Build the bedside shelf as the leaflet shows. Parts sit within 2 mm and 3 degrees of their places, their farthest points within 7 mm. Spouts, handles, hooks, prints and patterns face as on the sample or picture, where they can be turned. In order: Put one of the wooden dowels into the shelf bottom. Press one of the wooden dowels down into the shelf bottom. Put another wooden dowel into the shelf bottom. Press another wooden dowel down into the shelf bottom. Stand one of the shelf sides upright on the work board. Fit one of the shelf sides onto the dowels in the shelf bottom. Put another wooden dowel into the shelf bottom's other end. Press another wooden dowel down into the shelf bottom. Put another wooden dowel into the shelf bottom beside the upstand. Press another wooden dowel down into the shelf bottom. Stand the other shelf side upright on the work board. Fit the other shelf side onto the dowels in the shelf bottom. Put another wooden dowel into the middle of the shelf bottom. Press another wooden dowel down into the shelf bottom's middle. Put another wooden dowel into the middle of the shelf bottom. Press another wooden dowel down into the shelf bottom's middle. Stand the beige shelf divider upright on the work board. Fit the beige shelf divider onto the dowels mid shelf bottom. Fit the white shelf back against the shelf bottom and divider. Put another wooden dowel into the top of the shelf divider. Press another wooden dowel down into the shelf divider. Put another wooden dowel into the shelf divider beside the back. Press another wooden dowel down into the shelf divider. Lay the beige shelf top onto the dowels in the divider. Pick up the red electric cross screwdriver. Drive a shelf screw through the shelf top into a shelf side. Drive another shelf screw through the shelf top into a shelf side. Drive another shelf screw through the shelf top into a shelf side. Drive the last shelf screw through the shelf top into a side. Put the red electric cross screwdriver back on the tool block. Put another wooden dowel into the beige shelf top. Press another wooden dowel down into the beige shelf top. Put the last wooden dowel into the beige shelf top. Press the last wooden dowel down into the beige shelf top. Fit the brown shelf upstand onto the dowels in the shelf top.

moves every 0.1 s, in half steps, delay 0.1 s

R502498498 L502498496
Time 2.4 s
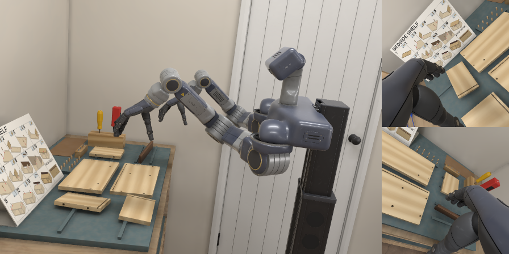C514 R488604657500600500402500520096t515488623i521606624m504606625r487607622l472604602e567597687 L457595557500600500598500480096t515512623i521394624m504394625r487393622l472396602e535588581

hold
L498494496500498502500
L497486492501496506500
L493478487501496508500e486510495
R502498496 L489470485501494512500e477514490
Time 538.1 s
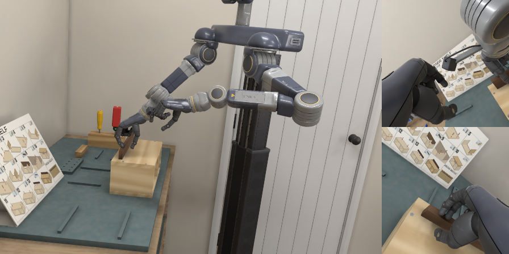C514 R445619600496600499400496504024t515525625i523564624m506564623r490541566l479539560e467580677 L476586570449586502586551497022t515479624i515427625m507457574r490460566l479461559e597554541

Ri501508503m500508504
R506546503i501509503m500509504
Ri502509503
Ri502510503m501510504
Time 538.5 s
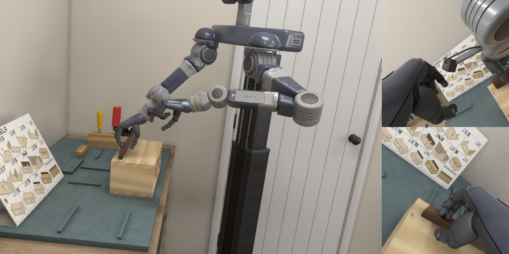C514 R445619600495600498400495504024t515526625i523565624m506565623r490541566l479539560e467580677 L476586570449586502586551497022t515479624i515427625m507457574r490460566l479461559e597554541

R506546505i502511504m501511505
Rm501511505
Ri503511503m501511505
Ri503512503m501511505
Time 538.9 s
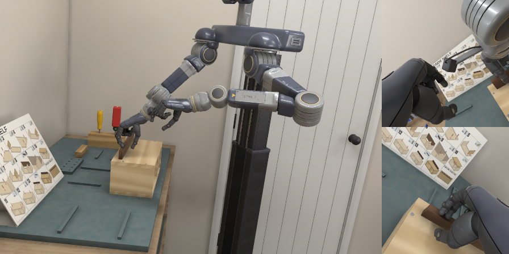C514 R446619600495600498400495504025t515526625i523566625m506566624r490541566l479539560e467580677 L477585570449586502586551497022t515479624i515427625m507457574r490460566l479461559e597554541

Rm501511504
Ri503512502m501512504
Rm501512504
R500544502i503513502
R500536502
R498524504m501512505
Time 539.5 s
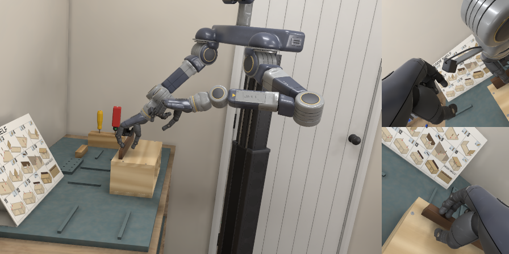C514 R446619600495600499400495504027t515526625i523568625m507568625r490541566l479539560e467580677 L477585570449586502586551497022t515479624i515427625m507457574r490460566l479461559e597554541

R498506504503500486500
R495496512503500486500m500510504
R495492528501498486500i501505500
R499492546501500490500i498493499m500506502
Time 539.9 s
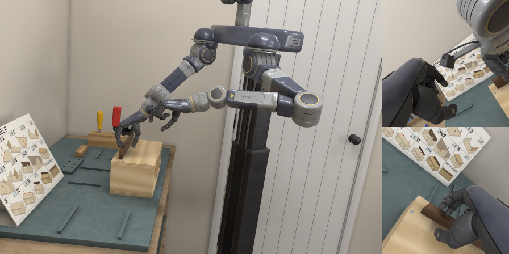C514 R446617601501600501400501503036t515525625i526579627m507575628r490541566l479539560e467580677 L475586569450586502586550497022t515479624i515427625m507457574r490460566l479461559e598554541

R504494559i498490498m499496498
R508496563m499491497e507514551
R508498561i499495499m500491497
R504500559m500495498
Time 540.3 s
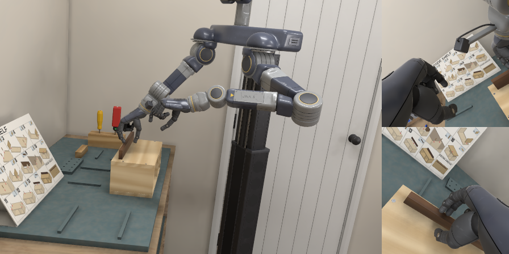C514 R446616613504600501400504503030t515525625i524570626m506572627r490541566l479539560e468583687 L475585570449586502586551496022t515479624i515427625m507457574r490460566l479461559e598554541

R502502559
R502502560
R504502561e523514553
R506500561
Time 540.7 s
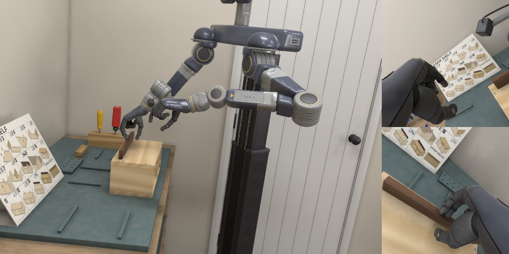C514 R447617626505600501400505503028t515526625i524568625m506569625r490541566l479539560e472588698 L475586569450586502586550497022t515479624i515427625m507457574r490460566l479461559e598554541

R506500561
R504500561
R502500560e531508551
R504502559e531504551
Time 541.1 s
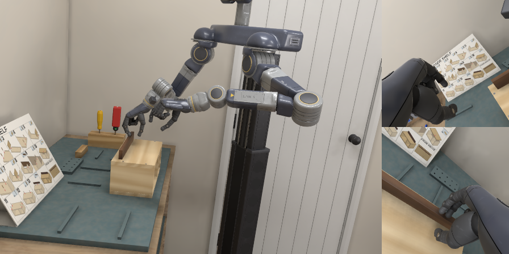C514 R448617639505600501400505503028t515526625i524568625m506569625r490541566l479539560e479591710 L475586570450586502586550497022t515479624i515427625m507457574r490460566l479461559e598554541

R504502557e531500549
R503502547e526498539
R503504530
R503504514
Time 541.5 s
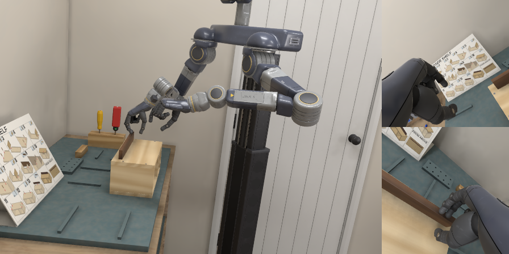C514 R448617649505600501400505503028t515526625i524568625m506569625r490541566l479539560e486591720 L475586570450586502586550497022t515479624i515427625m507457574r490460566l479461559e598554541

hold
hold
hold
Ri500501500
R502506502500500502500
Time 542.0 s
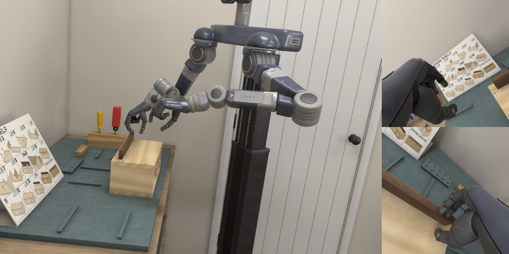C514 R448617650505600501400505503027t515526625i523568625m506569625r490541566l479539560e487591722 L475586570450586502586550497022t515479624i515427625m507457574r490460566l479461559e598554541

R502514502497500506500
R502522502497500506500
R502530502498500504500i501503501
R502534500
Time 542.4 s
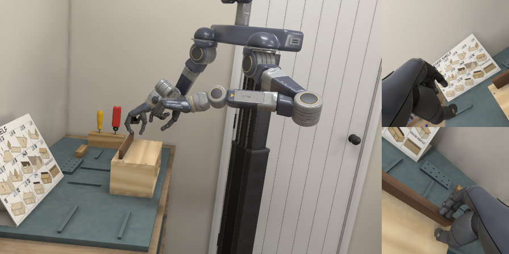C514 R448618650500600500400500503026t515526625i523566624m506567624r490541566l479539560e488590724 L476586570450586502586551497022t515479624i515427625m507457574r490460566l479461559e598554541

R504534500i501505502
R504536500i501506503m501504503
R504538500i501507503
Ri501508503m501505503
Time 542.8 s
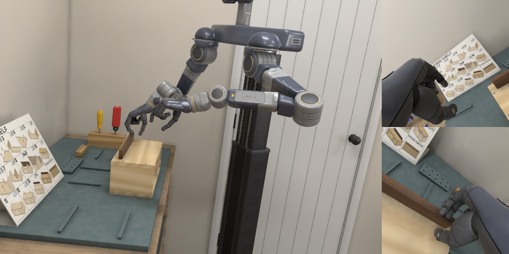C514 R447619650496600498400497504024t515526625i523564624m506565623r490541566l479539560e489590725 L476586570449586502586551497022t515479624i515427625m507457574r490460566l479461559e597554541

R506540501i501510503m501507503
Rm501507504
Ri502511504m501508504
Ri502512504
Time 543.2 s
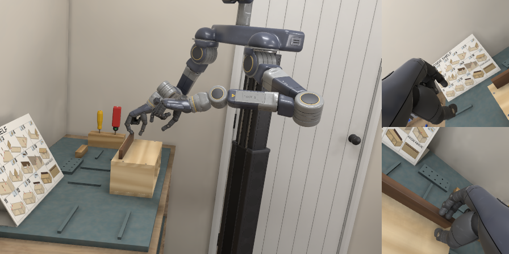C514 R447619650496600498400496504024t515526625i523565624m506566624r490541566l479539560e489590725 L476586570449586502586551497022t515479624i515427625m507457574r490460566l479461559e597554541

Rm501508505
Ri502513503m501508504
Rm501508504
Ri502513503
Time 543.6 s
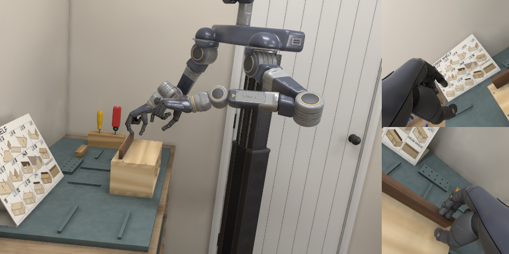C514 R448619650495600498400495504026t515526625i523566625m506567625r490541566l479539560e489590725 L477585570449586502586551497022t515479624i515427625m507457574r490460566l479461559e597554541

R500538500t500497500i502517502m501512504
R500534500i502518502m501513504
R498522500i502518501
R496506500i502518501m500512503
R492486499t500499500
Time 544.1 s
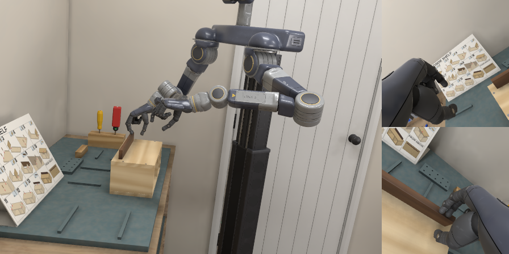C514 R449618650497600499400497503033t515523625i524571626m506571625r490541566l479539560e489590725 L477586570449586502586551497022t515479624i515427625m507457574r490460566l479461559e598554541

R494462499i499500500
R502450502i499489499m500498499
R506458503i499487499m500492498
R508474503i499491499m500492498
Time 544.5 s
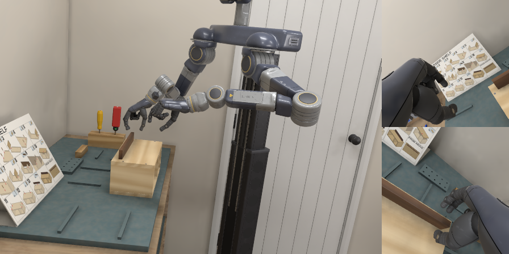C514 R447612650500600500400500503043t515522625i524580626m506580628r490541566l479539560e487591721 L475586569450586502586550497022t515479624i515427625m507457574r490460566l479461559e597554541

R504490502m500494499
Rm500497499
Rm500499499
R500500502
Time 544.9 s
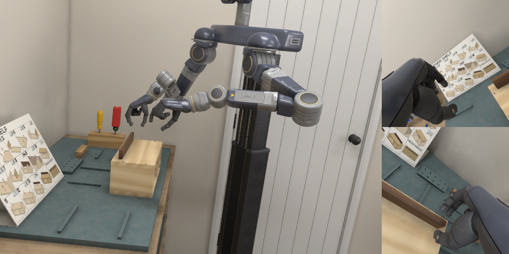C514 R448609650500600499400500503034t515522625i524571625m506572626r490541566l479539560e486591720 L476586570450586502586551497022t515479624i515427625m507457574r490460566l479461559e598554541

R502494502t500492500i500508500m500508500 L502494502t500509500i500491500
R502482502t500483500i500516500m500517500 L504484502t500517500i500482500
R502464502t500476500i500523500m500523500 L504464502t500524500i500476500
R502442502t500474499i500522500m500526500e458486478 L502440502t500526498i500475498
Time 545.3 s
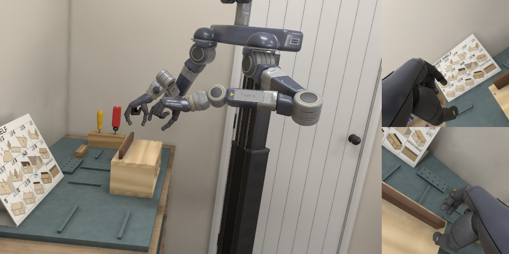C514 R448607650500600499400500503048t515515625i524579626m506579625r490541566l479539560e485591719 L475584570450586502586550497033t515486624i515419625m507457574r490460566l479461559e598553541

R502438502t500480498i500516500m500520500e437470484 L500436502t500518498
R500452500i500510499e421448502 L500452502
R498464498500498500500i500506499e399410522 L500464504
R502468502e396386530 L502468504
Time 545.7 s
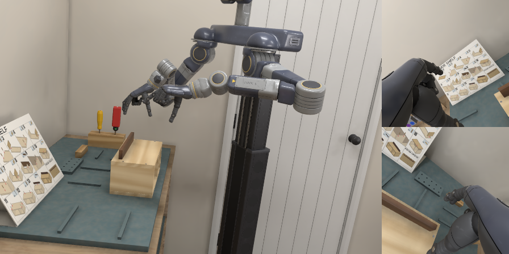C514 R448595650500600499400500503096t515489623i524603625m507606626r490541566l479539560e472584716 L475573570450586502586550497071t515512623i515395624m507457574r490460566l479461559e596542537

R503470506e430408517 L502468502
R503470506500502500500e459440504 L504470502
R504472502e468450499 L504472502
R502480500e478462500 L502480500
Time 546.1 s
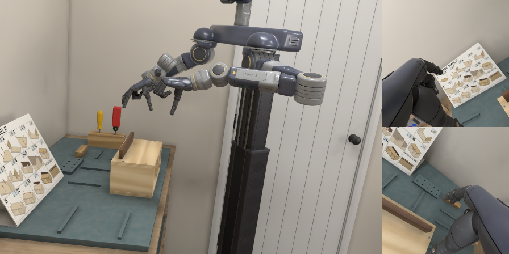C514 R448589650500600500400500503096t515488623i524606624m507607625r490541566l479539560e456565720 L475566570450586502586550497072t515512623i515394624m507457574r490460566l479461559e596536535

Re490484501 L502492500
hold
hold
hold
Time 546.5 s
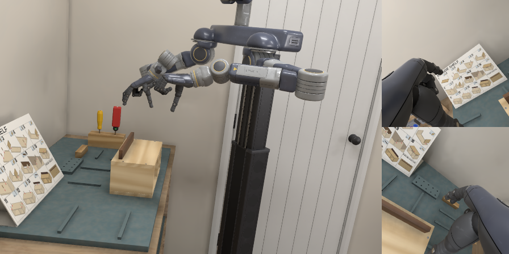C514 R448586650500600499400500503096t515488623i524606624m507607625r490541566l479539560e453560720 L475563570450586502586550497072t515512623i515394624m507457574r490460566l479461559e595533535

hold
hold
hold
hold
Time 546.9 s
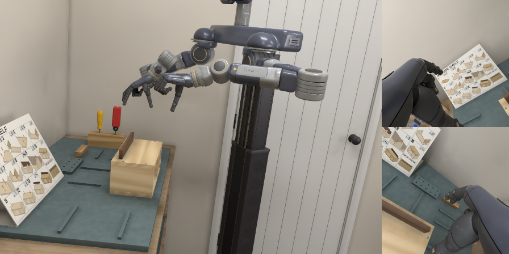C514 R448586650500600499400500503096t515488623i524606624m507607625r490541566l479539560e453560720 L475563570450586502586550497072t515512623i515394624m507457574r490460566l479461559e595533535

hold
hold
hold
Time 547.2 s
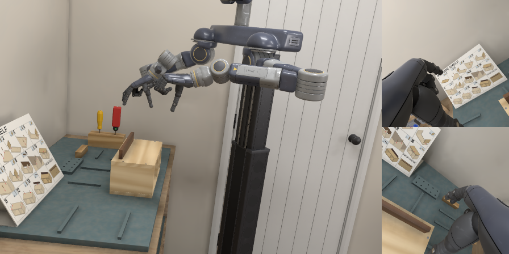C514 R448586650500600500400500503096t515488623i524606624m507607625r490541566l479539560e453560720 L475563570450586502586550497072t515512623i515394624m507457574r490460566l479461559e595533535

hold
hold
hold
hold
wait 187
done
